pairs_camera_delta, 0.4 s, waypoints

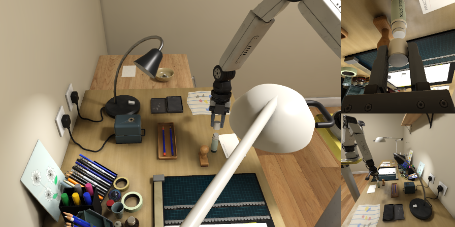R 168 36 1009, -5 91 41, 99 11 -12, 23. Camera 789, 1 -78 -63

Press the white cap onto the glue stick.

position x=+0 y=+8 z=+5 grip=-23
